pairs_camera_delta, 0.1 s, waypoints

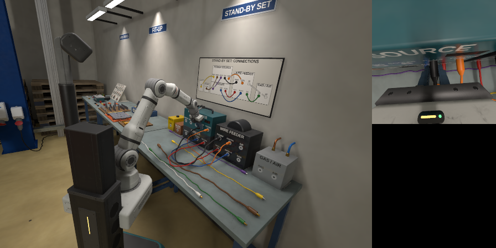R 110 26 1364, 31 77 56, 63 27 -73, 20. Base. Camera 616, 7 -95 -31

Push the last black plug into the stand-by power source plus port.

position x=+1 y=+0 z=+1 rotation rx=+0.4 ry=-0.1 rz=-0.4 grip=-20 | base forward=+0 left=+0 turn_left=+0.0
